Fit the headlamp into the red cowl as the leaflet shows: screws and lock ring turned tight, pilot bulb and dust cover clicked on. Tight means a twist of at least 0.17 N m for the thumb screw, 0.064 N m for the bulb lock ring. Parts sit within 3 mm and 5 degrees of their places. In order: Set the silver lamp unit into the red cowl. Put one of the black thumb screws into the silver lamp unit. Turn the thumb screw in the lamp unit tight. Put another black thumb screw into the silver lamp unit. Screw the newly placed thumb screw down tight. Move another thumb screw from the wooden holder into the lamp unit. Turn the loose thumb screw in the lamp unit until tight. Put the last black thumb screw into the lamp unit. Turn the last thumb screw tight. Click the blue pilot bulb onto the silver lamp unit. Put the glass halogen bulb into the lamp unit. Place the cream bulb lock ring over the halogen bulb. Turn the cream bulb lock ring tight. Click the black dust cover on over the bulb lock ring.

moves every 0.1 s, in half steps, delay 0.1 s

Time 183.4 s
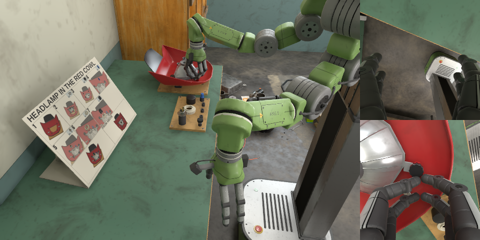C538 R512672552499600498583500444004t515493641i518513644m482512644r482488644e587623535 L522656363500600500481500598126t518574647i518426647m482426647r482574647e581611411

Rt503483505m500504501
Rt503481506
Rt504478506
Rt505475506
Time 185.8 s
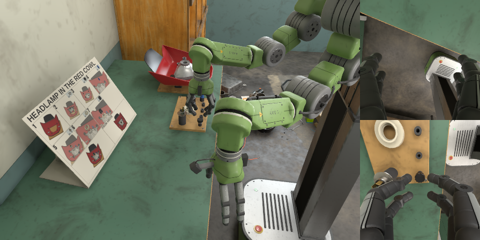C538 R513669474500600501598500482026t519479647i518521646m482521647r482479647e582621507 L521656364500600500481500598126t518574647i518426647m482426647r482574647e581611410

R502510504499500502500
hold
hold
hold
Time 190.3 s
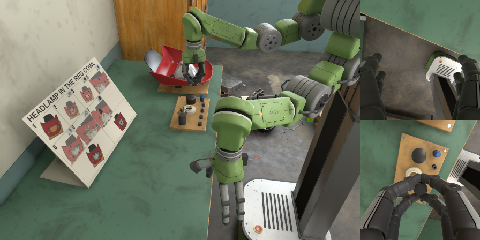C538 R507653511500600499599500517000t519496646i518506647m482505646r482495646e581612521 L521655364500600500481500598126t518574647i518426647m482426647r482574647e581611410

R479498628502476501500
R476498629502476501500
R477500627502476501500
R477498627502476501500
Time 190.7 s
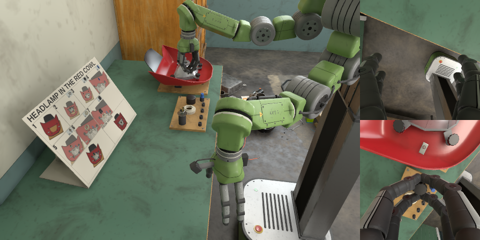C538 R502653538500600499594500534000t519496646i518506647m482505646r482495646e577608530 L521656364500600500481500598126t518574647i518426647m482426647r482574647e581611410

R479498628502476501500
R479498628502476501500
R478498626502476501500
R478498626502476501500
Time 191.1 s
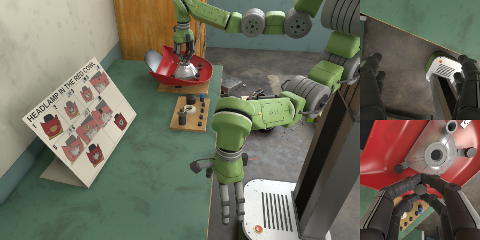C538 R497653564500600499587500550000t519496646i518506647m482505646r482495646e570603542 L521656364500600500481500598126t518574647i518426647m482426647r482574647e581611410

R478500626501476503500
R479504621501476503500
R482522602502478501500
R486540571503482502500
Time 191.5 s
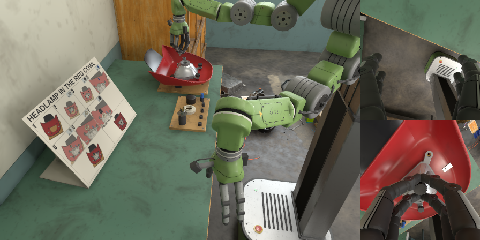C538 R493653590500600499577501564000t519496646i518506647m482505646r482495646e562595556 L521655364500600500481500598126t518574647i518426647m482426647r482574647e581611410

R493550538502488504500
R498546511501494503500
R499528497502496501500
R500510496
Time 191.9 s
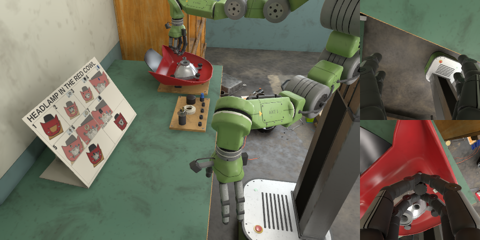C538 R491663600500600499570501571000t519496646i518506647m482505646r482495646e558593562 L521655364500600500481500598126t518574647i518426647m482426647r482574647e581611410

hold
hold
hold
hold
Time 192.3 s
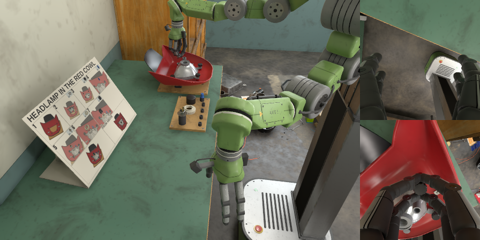C538 R491664600500600500569500572000t519496646i518506647m482505646r482495646e558593562 L521655364500600500481500598126t518574647i518426647m482426647r482574647e581611410

R504498498
R505498496
hold
hold
hold
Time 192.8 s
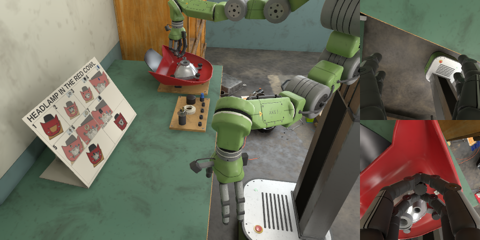C538 R491664600500600500569500572000t519496646i518506647m482505646r482495646e558594561 L521655364500600500481500598126t518574647i518426647m482426647r482574647e581611410

R503516499
R504534500500502500500
R504540500
R503534499
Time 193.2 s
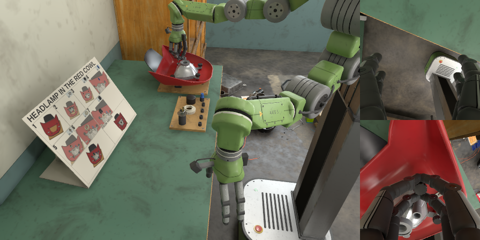C538 R491669600500600500570500571000t519496646i518506647m482505646r482495646e558595562 L521655364500600500481500598126t518574647i518426647m482426647r482574647e581611410

R503520499
hold
hold
Rt500514493i500478488m500481490r500519490
R503498499499508502500t500512494i500481490m500484492r500516492
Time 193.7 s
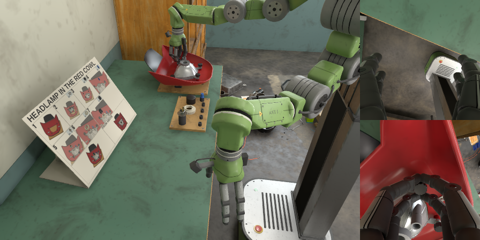C538 R491672600500600500570500571000t519496646i518506647m482505646r482495646e557596562 L521655364500600500481500598126t518574647i518426647m482426647r482574647e581611410

R503498499499550502500
R502498501500594500500
R500498500500616500500t499513493i500480490m500483491r500517491
R499498502500622500500t499515492i500478488m500480489r500519490
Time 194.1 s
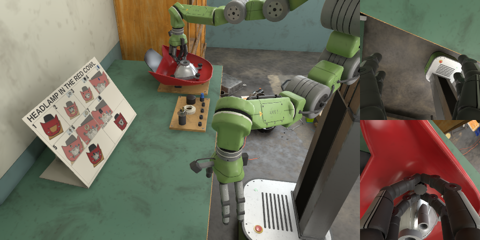C538 R491672600499600500590501544000t519496647i518506647m482505646r482495646e558597562 L522655364500600500481500598126t518574647i518426647m482426647r482574647e581611410

R498498503500622500500t500516491i500475486m500478488r500521488
R499498506500622500500t500517490i500474485m500477486r500522487
R499498506500622500500m500477487
R501498506500624500500t500517491
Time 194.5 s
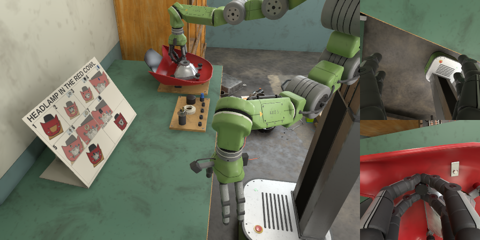C538 R490672600500600500592500461000t519496646i518506647m482506646r482495646e557598562 L522655364500600500481500598126t518574647i518426647m482426647r482574647e581611410

R501496506500624500500
R504498500500624500500
R507498497500624500500
R506498494499624502500
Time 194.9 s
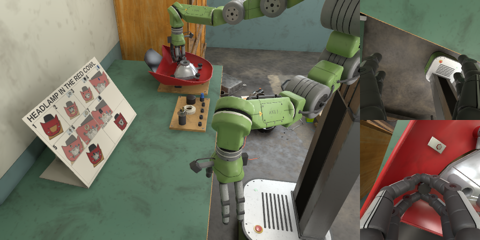C538 R490672602500600500528500404000t519496646i518506647m482505646r482495645e557598563 L521655364500600500481500598126t518574647i518426647m482426647r482574647e581611410

R504498493499622502500
R503498492500622500500
R498496492498624499500t500518490
R496496495500624500500t500517491
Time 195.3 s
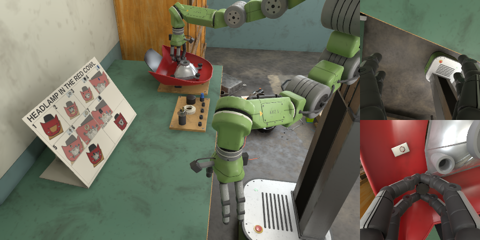C538 R491673601500600500444500417000t519496647i518506647m482505646r482495645e558602562 L522655364500600500481500598126t518574647i518426647m482426647r482574647e581611410

R496496500500622500500
R496496502500622500500
R497496505499622502500
R499498506499624502500t499517490
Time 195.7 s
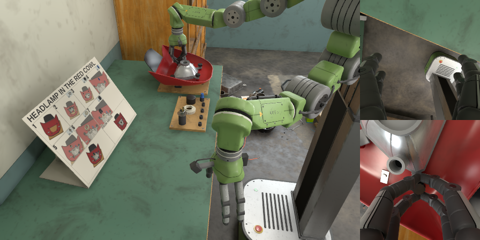C538 R490673600500600500401500490000t519496647i518506647m482505646r482495645e557601562 L522655364500600500481500598126t518574647i518426647m482426647r482574647e581611410

R501498506500624500500
R505496503500616500500i500475486r500522488
R504482500500574500500t500510494i500482490m500485491r500515492
R504470498500522500500t500498498i500497497m500498498r500501498
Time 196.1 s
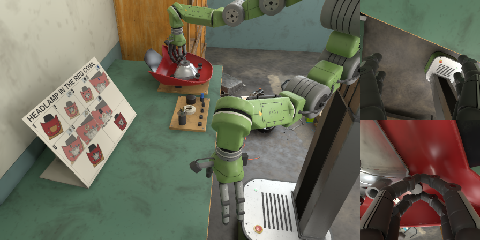C538 R490672601500600500427500569000t518496646i518506647m482505646r482495645e557600563 L521655364500600500481500598126t518574647i518426647m482426647r482574647e581611410

R502472497500456500500t500490500i500508500m500508501r500491501
R505486496500406500500t500490500i500509500m500509501r500490501
R502494497500382500500t500493501
R503498495500378500500
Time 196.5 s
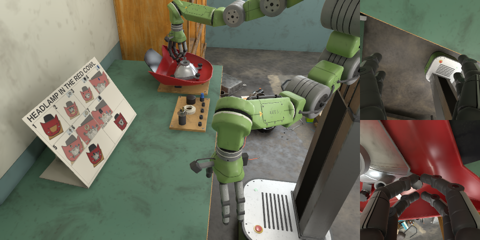C538 R490668601500600500415500553006t519488646i518510646m482510646r482489646e557601563 L522655364500600500481500598126t518574647i518426647m482426647r482574647e581611410

R505498496500376500500
R508498495500376500500
R507496500502378501500
R507498500502378501500
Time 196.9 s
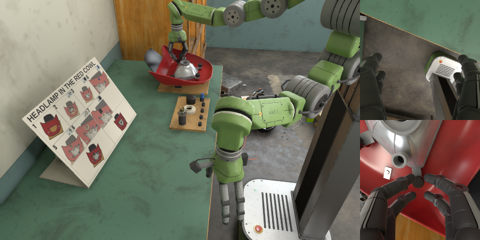C538 R490668600500600500405500469013t519485647i518515646m482515647r482485647e558601562 L521655364500600500481500598126t518574647i518426647m482426647r482574647e581611410

R505498503500378500500
R502500504500378500500
R500498504500376500500
R499498502500376500500
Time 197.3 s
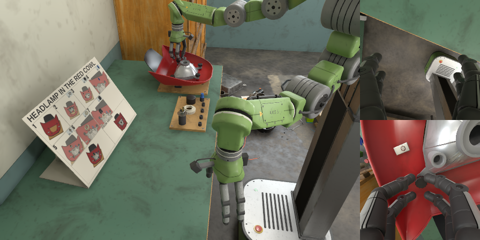C538 R491668601500600500463500407014t519485647i518515646m482515647r482485647e558600562 L522655364500600500481500598126t518574647i518426647m482426647r482574647e581611410

R500496500502378501500
R501498498502378501500
R501498498502376501500
R501498498500376500500
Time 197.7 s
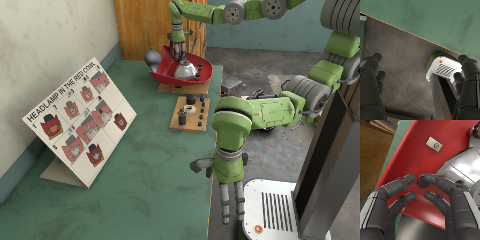C538 R490668601500600500548500412014t519485647i518515646m482515647r482485647e557598563 L521655364500600500481500598126t518574647i518426647m482426647r482574647e581611410

R502498497500378500500
R503498495500378500500
R506498494502378501500
R508500495502378501500
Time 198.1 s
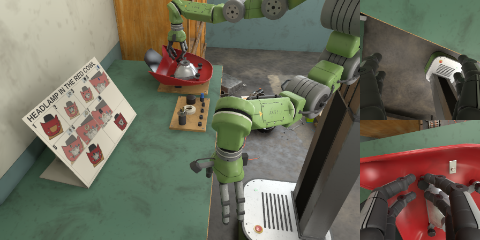C538 R490668601500600500598500481014t519485647i518515646m482515647r482485647e557596563 L521655364500600500481500598126t518574647i518426647m482426647r482574647e581611410

R510506495500378500500
R509512496500384500500t500503500i500498500m500497500r500503500
R507518497500424500500t500505500i500496500m500495500r500505500
R504518498t500505500i500496500m500495500
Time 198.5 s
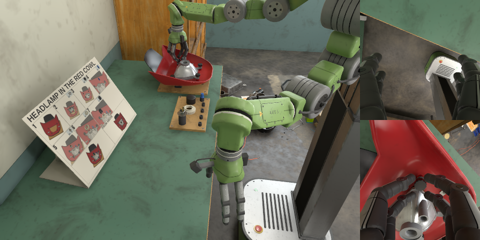C538 R491669600500600500579500562013t519486647i518515646m482515647r482485647e558595562 L522655364500600500481500598126t518574647i518426647m482426647r482574647e581611410

Rt500505500i500496500m500495500r500505500
Rt500505500i500495500m500495500r500505500
Rt500505500m500495500r500505500
Rt500504500i500495500m500495500r500505500
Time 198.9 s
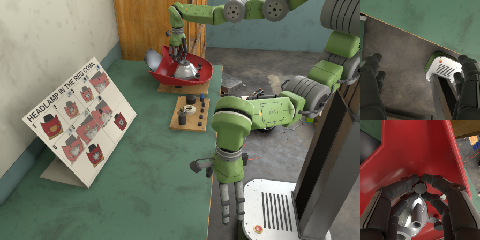C538 R491672600500600500570500571002t519492647i518510646m482509647r482491647e557596562 L521655364500600500481500598126t518574647i518426647m482426647r482574647e581611410

R503498499499508502500t500501499i500498499m500498499r500502499
R500500500500548500500t500512494i500483492m500482491r500517491
R498500503500592500500t500524485i500467478m500466477r500533478
R496498502500616500500t500534476i500455463m500454461r500545462
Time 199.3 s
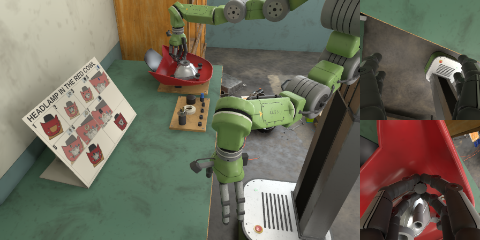C538 R491672600500600500579500561000t519495646i518507646m482506647r482494646e557596562 L522655364500600500481500598126t518574647i518426647m482426647r482574647e581611410

R497496505500622500500t500538469i500451452m500450450r500549452
R499496506500622500500t500540464i500448445m500447442r500550445
R499496509500624500500t500540462i500447441m500446438r500550442
R500496507500624500500m500446439
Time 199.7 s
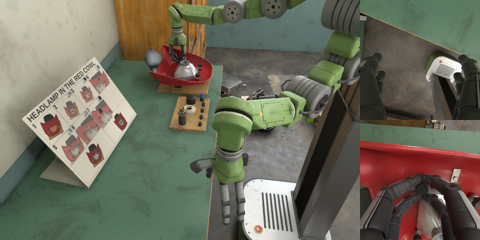C538 R490672600500600499598500482000t519498645i518506645m482506646r482498645e556597563 L522655364500600500481500598126t518574647i518426647m482426647r482574647e581611410

R501496506500624500500t499539464r500549444
R505496503500622500500
R504496500500622500500
R507496497500624500500
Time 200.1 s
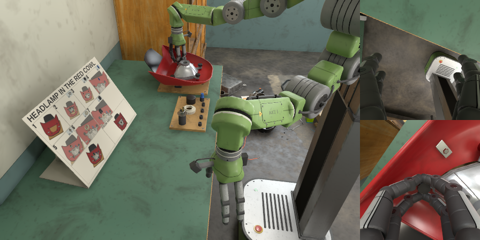C538 R490672601500600499549500413000t518498644i518507646m482506646r482498644e557598563 L521655364500600500481500598126t518574647i518426647m482426647r482574647e581611410

R506496494500624500500t501539465
R503496492500622500500
R500496493500622500500
R497496493500622500500
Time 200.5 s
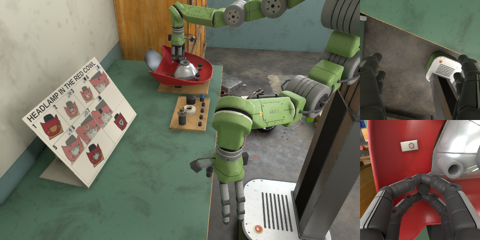C538 R491672601500600500464500407000t519498644i518507646m482506646r482498644e558601562 L522655364500600500481500598126t518574647i518426647m482426647r482574647e581611410

R496496495500622500500t499539465
R494496499499624502500
R496496502499624502500
R500498504500624500500
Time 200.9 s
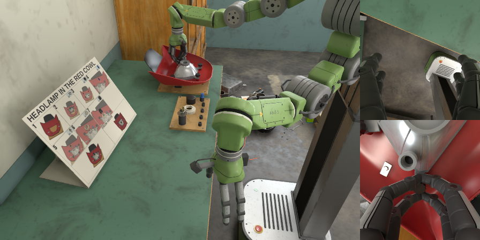C538 R490672600500600500405500468000t519498644i518507646m482506646r482498644e557601562 L522655364500600500481500598126t518574647i518426647m482426647r482574647e581611410

R503498507500622500500
R501498506500622500500
R504496505500614500500t499538465i500447443m500446440r500549445
R504484500500574500500t499529477i500455461m500454459r500541463
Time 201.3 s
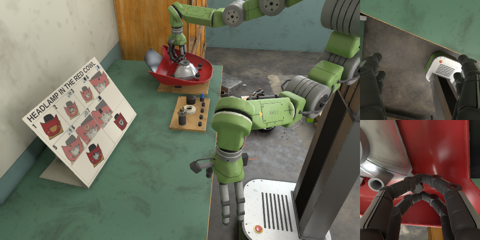C538 R490672601500600500415500552000t519498644i518507646m482506646r482498644e557600563 L521655364500600500481500598126t518574647i518426647m482426647r482574647e581611410

R506472499500522500500t500507494i500481488m500480487r500515490
R502474497499458502500t500489502i500505500m500506499r500490501
R502488497500408500500t500488502i500509501m500509500r500488502
R503496495500382500500
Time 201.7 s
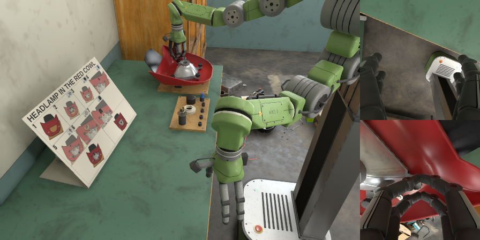C538 R490668601499600500427500569000t519494644i518506645m482506645r482495645e557601563 L521655364500600500481500598126t518574647i518426647m482426647r482574647e581611410

R503498495500376500500
R506500494500376500500
R508500495502378501500
R508498498502378501500
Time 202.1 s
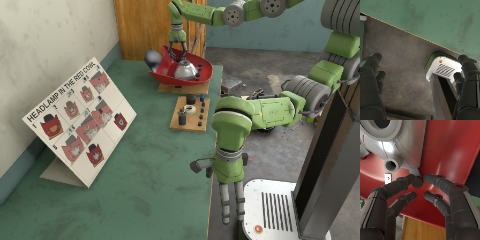C538 R490668600500600500401500490013t518485646i518514646m482514646r482486646e557601562 L521655364500600500481500598126t518574647i518426647m482426647r482574647e581611410

R507498500500378500500
R505498503500376500500
R502498504500376500500
R500500504500378500500
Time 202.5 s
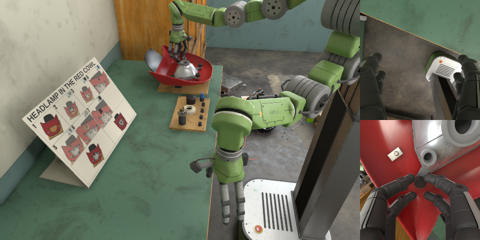C538 R491668601499600500444499417014t518485646i518515646m482515646r482485647e558601562 L522655364500600500481500598126t518574647i518426647m482426647r482574647e581611410

R498496503502378501500
R500498500502378501500
R501498498502378501500
R501498498500378500500
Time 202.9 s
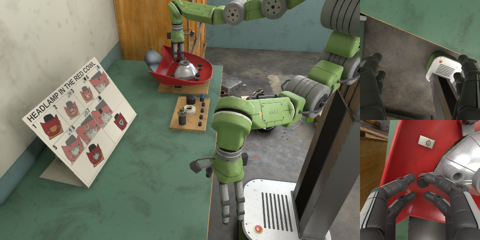C538 R490668601500600500528500404014t518485646i518515646m482515646r482485647e557598563 L521655364500600500481500598126t518574647i518426647m482426647r482574647e581611410

R501498498500378500500
R502498497502376501500
R503498495502378501500
R506498494500378500500
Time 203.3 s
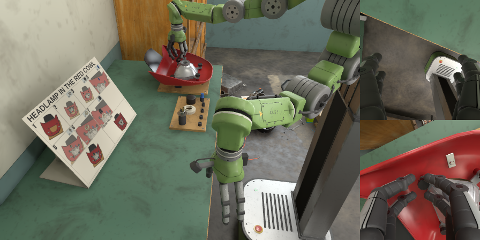C538 R490668601500600500592500460014t518485646i518515646m482515646r482485647e557596563 L521655364500600500481500598126t518574647i518426647m482426647r482574647e581611410

R508498495500378500500
R510506495500376500500
R510514495501386503500t500502500i500498500m500498500r500503500
R507516497499426502500t500505500i500496500m500496500r500505500
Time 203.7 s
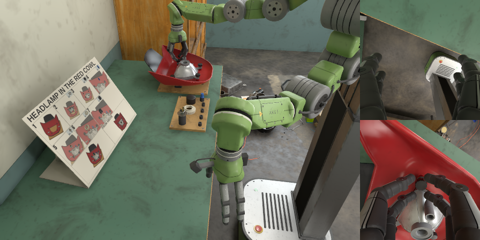C538 R491669600500600500589500545014t518485646i518515646m482515646r482485647e557595562 L521655364500600500481500598126t518574647i518426647m482426647r482574647e581611410

R506516499500470500500i500495500
R502508501t500505500i500495500m500496500r500505500
Rt500505500i500495500m500496500r500505500
Rt500505500i500495500m500496500r500505500
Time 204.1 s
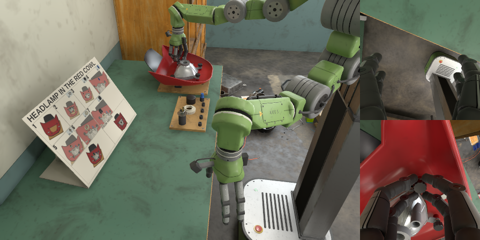C538 R491672600500600500570500572005t518490646i518510646m482511646r482490647e558596562 L521655364500600500481500598126t518574647i518426647m482426647r482574647e581611410

Rt500505500i500495500m500496500r500505500
R503498499500508500500t500503500m500496500
R500498500500548500500t500509496i500487494m500488495r500513494
R498500503500594500500t500527483i500462473m500463475r500538473
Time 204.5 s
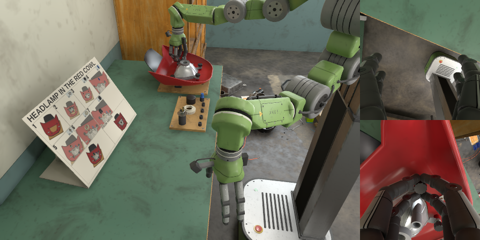C538 R491672600500600500571500570000t518494647i518507647m482508647r482494647e557596562 L522655364500600500481500598126t518574647i518426647m482426647r482574647e581611410

R498498503500618500500t500539468i500449450m500450452r500550450
R497496505500622500500t500543460i500446438m500447439r500552438
R497496508500624500500t500542461i500447439m500447440r500551439
R499496509500624500500t500541462m500447441r500551440
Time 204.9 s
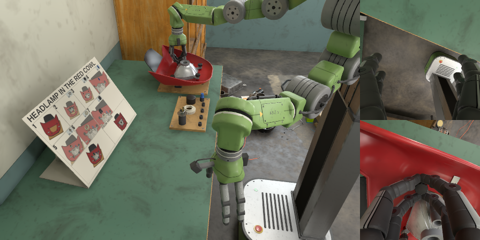C538 R490672600500600499600500503000t519497645i518505646m482506646r482498645e557597563 L522655364500600500481500598126t518574647i518426647m482426647r482574647e581611410

R503496507500624500500t500540463r500550441
R504496505500622500500t500540464
R502496504502622501500
R503496502500624500500
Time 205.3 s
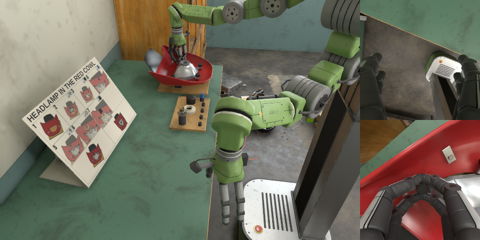C538 R490672601500600499566499425000t519498644i518506646m482506646r482498645e556598563 L521655364500600500481500598126t518574647i518426647m482426647r482574647e581611410

R506498499500624500500
R505498496500622500500
R503496492500622500500
R501496491499624502500
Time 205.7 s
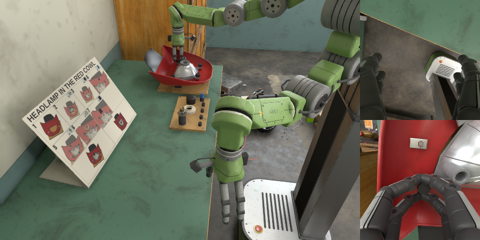C538 R491672602500600500485500401000t519498645i518506646m482506646r482498645e558600563 L522655364500600500481500598126t518574647i518426647m482426647r482574647e581611410

R497496493499624502500
R495498497500622500500
R494496499500622500500
R494496501500624500500
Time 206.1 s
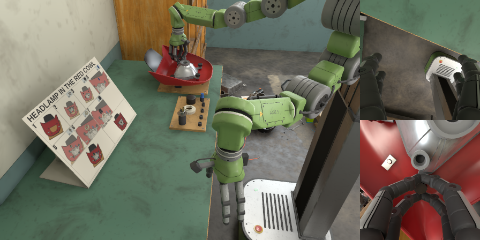C538 R491672600500600500414500448000t519498645i518506646m482506645r482498645e558602562 L522655364500600500481500598126t518574647i518426647m482426647r482574647e581611410

R497496505499624502500
R499498506499624502500
R503498507500624500500
R505494503500614500500t499539465i500447441m500447443r500550443
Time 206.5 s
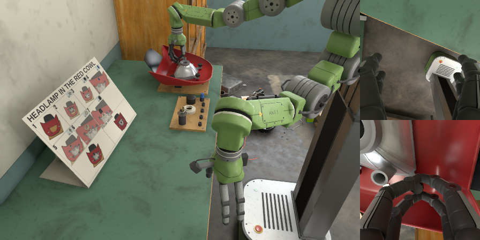C538 R490672601499600500406500533000t519498645i518506646m482506646r482498645e557601562 L521656364500600500481500598126t518574647i518426647m482426647r482574647e581611410

R504482500500574500500t499530476i500454459m500455461r500542461
R503470499500522500500t499508494i500481488m500481488r500515489
R502474497500458500500t500490501i500506499m500505500r500490500
R505490496500406500500t500489502i500510501m500509501r500488501
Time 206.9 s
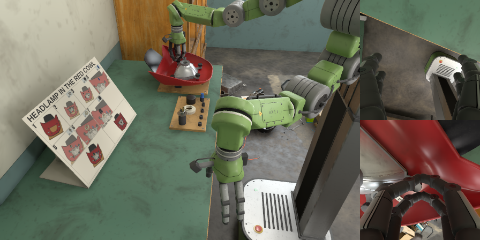C538 R490669601500600500436500576000t518496645i518505646m482506646r482497645e557601563 L521655364500600500481500598126t518574647i518426647m482426647r482574647e581611410

R503498495500382500500r500490502
R503498495500378500500
R505498496500378500500
R507498497500376500500i500501500
